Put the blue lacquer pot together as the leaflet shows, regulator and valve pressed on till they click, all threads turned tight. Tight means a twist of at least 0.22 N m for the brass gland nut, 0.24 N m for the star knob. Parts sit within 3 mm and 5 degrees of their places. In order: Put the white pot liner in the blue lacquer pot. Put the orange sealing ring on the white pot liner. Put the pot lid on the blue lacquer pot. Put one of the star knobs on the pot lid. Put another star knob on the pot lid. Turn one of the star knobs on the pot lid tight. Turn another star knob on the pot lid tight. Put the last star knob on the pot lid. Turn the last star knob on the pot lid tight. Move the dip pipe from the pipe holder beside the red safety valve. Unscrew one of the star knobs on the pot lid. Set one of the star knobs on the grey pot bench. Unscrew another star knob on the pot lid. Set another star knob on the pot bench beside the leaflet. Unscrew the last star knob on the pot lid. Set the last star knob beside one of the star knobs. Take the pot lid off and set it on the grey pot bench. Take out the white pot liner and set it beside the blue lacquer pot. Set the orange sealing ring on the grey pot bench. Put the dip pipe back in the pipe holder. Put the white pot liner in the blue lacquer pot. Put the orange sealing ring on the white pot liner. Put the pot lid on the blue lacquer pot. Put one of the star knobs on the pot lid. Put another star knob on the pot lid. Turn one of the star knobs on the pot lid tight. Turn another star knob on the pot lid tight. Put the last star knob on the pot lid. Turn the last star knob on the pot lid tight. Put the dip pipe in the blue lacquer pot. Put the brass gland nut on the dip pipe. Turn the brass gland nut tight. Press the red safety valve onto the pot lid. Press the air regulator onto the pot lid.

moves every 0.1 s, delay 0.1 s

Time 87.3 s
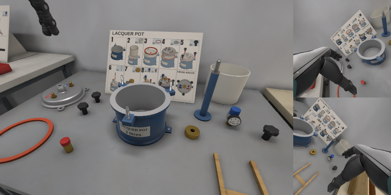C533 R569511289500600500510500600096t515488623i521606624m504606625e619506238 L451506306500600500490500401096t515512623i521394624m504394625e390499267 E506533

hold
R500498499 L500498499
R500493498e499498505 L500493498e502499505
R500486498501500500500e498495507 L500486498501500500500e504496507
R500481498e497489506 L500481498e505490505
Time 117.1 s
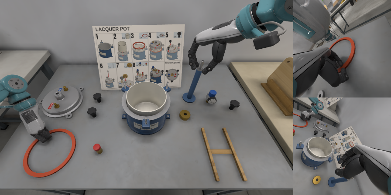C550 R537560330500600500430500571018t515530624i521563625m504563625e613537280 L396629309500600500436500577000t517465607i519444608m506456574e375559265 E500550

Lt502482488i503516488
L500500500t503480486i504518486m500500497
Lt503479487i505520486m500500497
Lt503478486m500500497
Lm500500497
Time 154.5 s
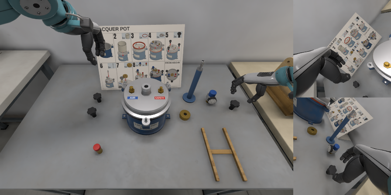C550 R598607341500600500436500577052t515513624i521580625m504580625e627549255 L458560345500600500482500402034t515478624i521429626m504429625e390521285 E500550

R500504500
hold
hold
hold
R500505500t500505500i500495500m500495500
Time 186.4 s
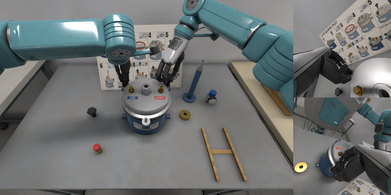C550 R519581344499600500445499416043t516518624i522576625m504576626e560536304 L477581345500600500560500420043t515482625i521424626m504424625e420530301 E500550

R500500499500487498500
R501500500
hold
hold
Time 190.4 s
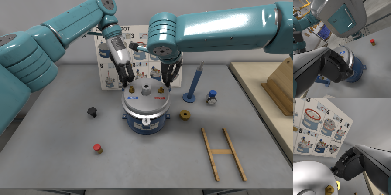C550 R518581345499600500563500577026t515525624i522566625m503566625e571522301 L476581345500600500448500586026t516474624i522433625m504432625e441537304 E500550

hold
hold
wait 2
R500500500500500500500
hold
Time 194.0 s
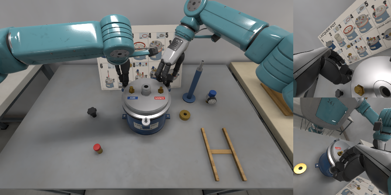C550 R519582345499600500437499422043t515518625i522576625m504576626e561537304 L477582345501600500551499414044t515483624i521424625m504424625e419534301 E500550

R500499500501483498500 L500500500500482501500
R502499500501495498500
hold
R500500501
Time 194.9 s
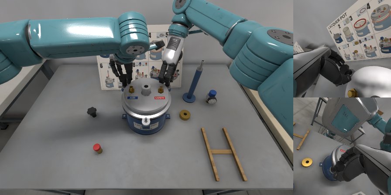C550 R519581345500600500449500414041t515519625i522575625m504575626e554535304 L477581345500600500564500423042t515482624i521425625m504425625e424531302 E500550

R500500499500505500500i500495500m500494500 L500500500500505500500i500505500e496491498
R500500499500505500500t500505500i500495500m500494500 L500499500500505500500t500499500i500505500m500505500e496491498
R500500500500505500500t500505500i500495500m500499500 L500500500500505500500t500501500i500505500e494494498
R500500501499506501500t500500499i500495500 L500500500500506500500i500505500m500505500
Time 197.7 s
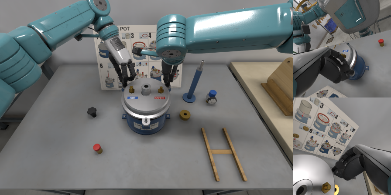C550 R518581345499600500554500584027t516526624i521567625m504568625e572521301 L477581345501600500440501580025t515475624i528436625m504435625e439536304 E500550

R502499501 L499500499500508502500
Rt502539483
hold
R500500500500500500500 L500500500500500500500
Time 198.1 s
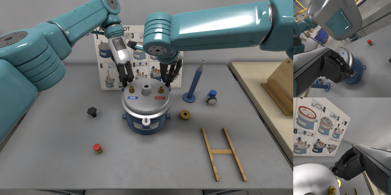C550 R518581345500600500564500577027t516526624i521567625m504568625e570520301 L477581344501600499451501587026t518476624i523434625m504436624e443536303 E500550

hold
hold
Li497527488m501509496
R500500500500500500500 L500500500500500500500
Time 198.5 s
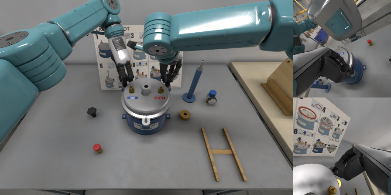C550 R518581345500600500565500576027t515526624i521567625m504568625e570520301 L477581344502600499451501587025t520476624i523434625m504437624e443536303 E500550

hold
Lt502461483i499527489
hold
Rt503534487i500479493m500488496 Lt499466487i500523491m501507497
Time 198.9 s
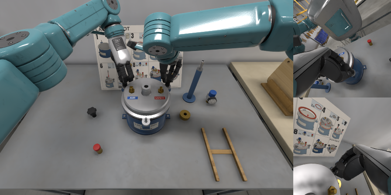C550 R518581345499600501565500576027t515526624i521567625m504568625e570520301 L477581344502600499452502587025t522475624i520433625m503437624e444536303 E500550

R501500500500498500500t501515496i500491497m500495498 L499500500500497501500t499485496i500510497m501503499
R502499501499496499500t500499500i499500500m501500500 L498501500501495502500t500501500i501500500m500499500
R502500501499495499500t500499500i499501500m501501500 L498501500501493502500i499499500
R502500501500493499500t500499500i499502500m500502500 L498501500500492502500t501502500i499499500m500498500
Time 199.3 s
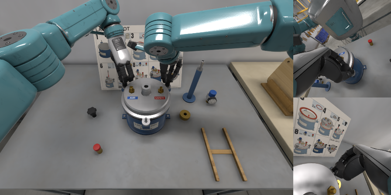C550 R518581345500600500561500579031t515522625i521568625m504568625e571520301 L477581344501600500447500585029t521478624i521432625m503436625e440536304 E500550

R501500500500489500500t500500499i500503500m500503500 L498501500500488501500t501501500i499498500m500498500
R501500500499483500500t499498499i500505500m500505500 L498501501500483501500t501504500i500496500m500495500
R500501499499470500500t498494499i500507500m500507500 L499500501501470501500t497507500i500491500m501489500
R500501499499456500500i500505500m500504500e538500488 L500500501501456501500t495505500i501492500m501488500e440507490
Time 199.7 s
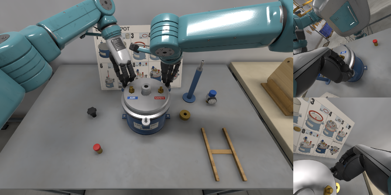C550 R518581345500600500539500592039t516519624i521573625m504574625e578520299 L477581344499600500426500568038t521481624i520427625m503430625e428538303 E500550

R500500499499449500500m500502500 L500500500500449500500t495502500i501496500m501493501
R500499498500447500500t500500501 L499500500500447499500t496499500i501501500m501499501e442500481
R501501499500448500500t500502501 L500500500501448499500
R501501499500451500500e525503487 L500500500501451499500
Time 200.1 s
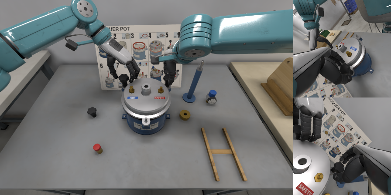C550 R518581344501600500475500597045t515516624i521576625m504576625e594523293 L476581345499600500400499509045t516483624i521423626m504423626e405538296 E500550

R500499500500454501500i501500500 L501499500500454499500
R500499500500457501500 L501499500500457499500
R500501500499459501500 L501500500501459499500
R501500501500459501500e495515505 L500500500501459499500e495492497
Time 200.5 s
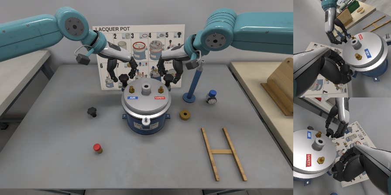C550 R519581344501600500417501556043t515518625i521576625m504576625e598527291 L477582345499600500420499440044t516483624i521424626m504424626e397533292 E500550

R500500500500458500500 L500499500500458499500
R500500500500455500500 L500500501500456499500
R500500500500451500500 L501500501500452500500
R500500500500448500500e457511519 L501500501500448500500
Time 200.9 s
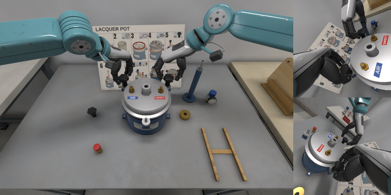C550 R519581344500600500400500503043t515518625i521576625m504576625e590534297 L477582345500600500463499407044t515483624i521424626m504424626e401531294 E500550

R500500500500447500500 L500500501500446500500
R500500500500448499500 L499500501500448500500e542494516
R500501500501452499500 L500500500500452501500
R500500500501457499500 L500500499500457501500e539494510
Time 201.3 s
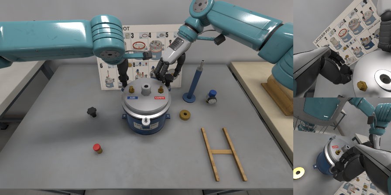C550 R519581344499600500431499428043t515518625i521576625m504576625e566535303 L477581345501600500544500410044t515483624i521424626m504424626e417529300 E500550

R500500500500473498500 L500501499500473501500
R500499500 L500500500
hold
R501500500501500499500
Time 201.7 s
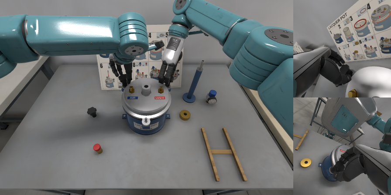C550 R519581344500600499450499414043t515518625i521576625m504576625e553535304 L477581345500600500564500423044t515483624i521424626m504424626e424528302 E500550

hold
hold
R500500500500502500500t500503500i500498500m500497500 L500500500500502500500t500497500i500503500m500503500
R500500500500504500500t500505500i500496500m500495500 L500500500500503500500t500495500i500505500m500506500
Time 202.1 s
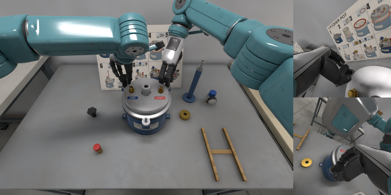C550 R519581344500600500449500414043t515518625i521576625m504576625e554535304 L477582345500600500564500423044t515483624i521424626m504424626e423528302 E500550

R501500500500505500500t500505500i500496500m500495500 L500500500500504500500t500495500i500505500
R500500500500505500500t500505500i500496500m500495500 L500500500500505499500t500495500i500505500m500506500
R500500500500506500500t500505500i500496500m500495500 L500499500500506500500t500496500i500506500m500506500
R500500500500507500500t500505500i500496501m500499500 L500500500500507500500t499496500i500506500m500506500
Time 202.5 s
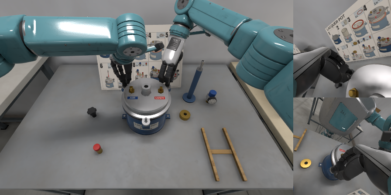C550 R519581344500600500443500418032t515523625i521571625m504570626e559535304 L477581345500600500558500419032t516478625i521431626m504431626e422528302 E500550

R500500500500510500500t500500499i500496500 L500500500500510500500t499499500i500501500m500501500
R500500500500513500500t501508498m500496498 L500500500500513500500t500484496i500509497m500505497
R500500500500516500500t503524493i499487496m500490497e524498498 L500500500500516500500t502469489i499519493m500510495e486496496
R500500501500520500500t504536487i499480493m501486495 L500500500500520500500t504459483i499526490m501514494
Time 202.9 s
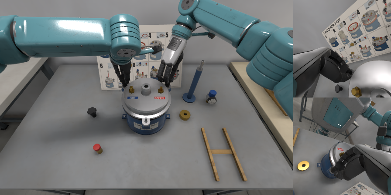C550 R519581344500600500431500428030t515525624i522569626m504570625e567535303 L477582345500600500545500411029t516476625i521433625m504433625e417528300 E500550

R500500501500529500500t504533488 L500500500500529500500
R500500501501539501500t504535486i498478492m501486495 L500499500500539500500t503460483i498526490m501515495
R500500501501544501500t505538483i498476491m500484494e550496484 L500499500500544500500e464503486
R500500501500545501500 L499500500500545499500m500515494
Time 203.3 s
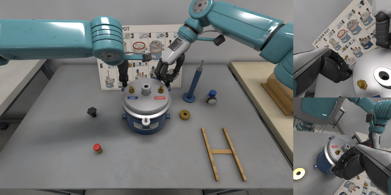C550 R519582344501600500406501466027t515527624i522568625m504569625e585535299 L477582345499600500499500400027t516475624i520433625m504433625e405528296 E500550

R499500502500545501500 L499500500499545499500
R499499502501545501500e528481484 L499500500499545500500
R500499502501543501500 L499500501500543500500
R499499502500542501500 L498500501500541499500
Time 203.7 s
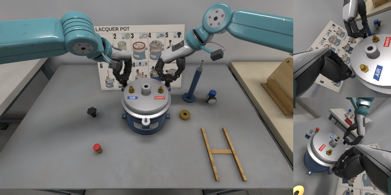C550 R518582344501600500405501530026t516527624i524568625m503568625e597528292 L477582345499600500439499421026t518475624i518433625m503434625e397531292 E500550

R499499502500541500500 L498500501500540499500t500461482i502527489
R500500502500540500500 L499500501500540500500
R500499502501540500500e494492502 L499500501500541500500
R500499503501543500500 L498500502499543500500t498461483i504528489
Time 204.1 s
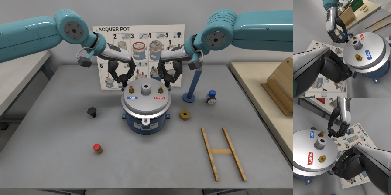C550 R518582344500600499437501578026t516527624i524568625m503568625e596520292 L477582344500600500405500468026t519474624i515433625m503434625e400537294 E500550

R500499503500545501500 L499500502499544500500e532507516
R500499503500546500500 L499500502500545500500t496462483i505529489
R500499503500546500500i496476490m501486495 L499500502500545500500
R501499503501546500500e461493513 L499500502500545500500
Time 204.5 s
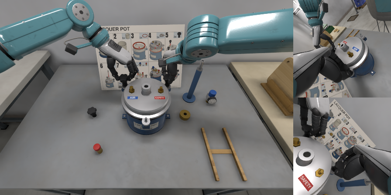C550 R518582344500600499505501600026t515527624i523568625m503568625e586518296 L476582344500600500408500539026t519474624i516433625m503434625e415539300 E500550

R501499503501545499500 L500500502500545500500t495462483
R502499503500544499500e459494509 L500500503500544500500
R502499502500536499500 L501500502500535501500
R502499502500520499500 L501500501500519501500
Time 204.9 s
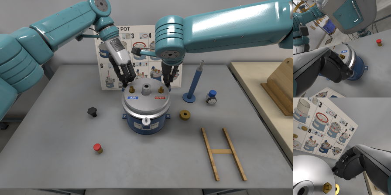C550 R518582345499600500556500583026t515526624i521568625m503567625e570517300 L476582345501600500442501581026t518474624i516432625m503433625e439537304 E500550

Lt495462483i504530488
hold
hold
R501500501500500500500 L501500501500500500500
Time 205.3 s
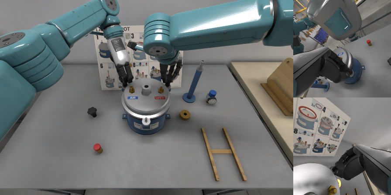C550 R518582345500600500564500576026t515526624i521568625m503567625e569517301 L476582344500600500450500587027t515474624i516432625m503433625e442536304 E500550

hold
R501500501
hold
Rt502526491i499484495m501491497 L502500501500499500500t498474491i504521493m501511496
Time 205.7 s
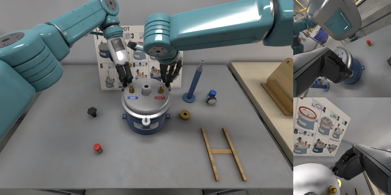C550 R518582345499600500564500577026t515527624i521568625m503567625e569517301 L476582344500600500450500587027t513474624i516432625m503432625e441536304 E500550

R502500501500498500500t500506498i500496499m500498499 L503500501500497500500t500494499i501505499m500503499
R503499502500496499500t500499500i500501500m500501500 L504500502500496500500t501501500i499499500m500499500
R502499501500494499500t500499500i500502500m500502500 L504500502500494500500t501501500i497498500m500499500
R501500501500492500500t499500500i500502500m500503500 L503500501500491500500t500501500i498498500m500499500
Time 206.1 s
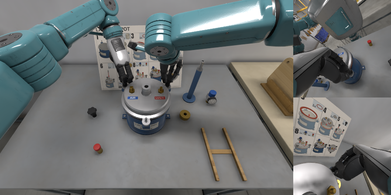C550 R519582345500600500562500579030t516523625i522568625m502568625e570517300 L476582345500600500447501585031t515476624i517430626m503431626e440537304 E500550

R501500500500487500500t499500499i500503500m500503500 L502500500500487501500t499502500i499499500m500498500
R501500500500479500500t499495499i500507500m500506500 L501500500500479501500t499507500i500495500m500494500
R501501500499464500500t499494499m501506500e530499492 L501500500500464500500t500508500i501492500m501494500
R501501499499452500500t499495500 L500500500500452499500t501505500i504494500e437508488
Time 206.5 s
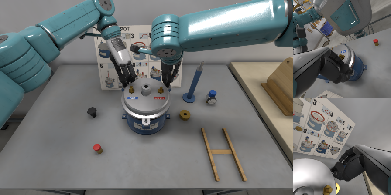C550 R518582345500600500540500592039t516519624i522574625m502573625e578516298 L477582345499600500427499569039t514480624i516426626m503427626e425539303 E500550

R500500498500447500500t499499500i499501500m501502500 L500499499500448499500t501501500i504499500
R500500498500448500500 L500499499500448499500t501499500i503502500
R500501499500451500500t500502500 L501500499500451499500e457495482
R500500500500454501500e520504490 L500500500500454499500
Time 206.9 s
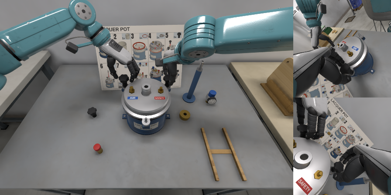C550 R519582345501600500460500592044t515517624i521576625m504576625e594520292 L477582345499600501400499493044t515483624i521424626m504424626e403539296 E500550

R500500500500457501500 L500500500500457499500t500499500
R500499500500459501500 L501499500500459499500
R500501500499460500500e501516503 L501500500500460499500
R500500501500459500500 L500500501500460499500e498493499
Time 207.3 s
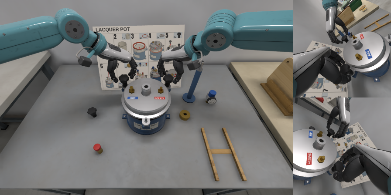C550 R519582345500600500419500559043t515518624i521576625m504576625e597524292 L477582345499600500418499443044t515482624i521424626m504424626e397534292 E500550

R500499500500458500500 L500500500500459499500
R500501499500455500500 L500500500500455499500
R500501500500450500500e467518517 L501499501500450500500
R500501500500447500500 L501499501500447500500
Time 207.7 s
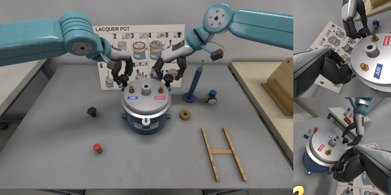C550 R519582344500600500400500500043t515518624i521576625m504576625e589533297 L477582345500600500466500406044t515482624i521424626m504424626e402531294 E500550

R500500500500447500500 L500500501500447500500
R500501500500449499500 L499501501500449500500e542497516
R500501500500452499500 L499500500500452501500
R501500500501460499500 L500499500500460501500e536495509
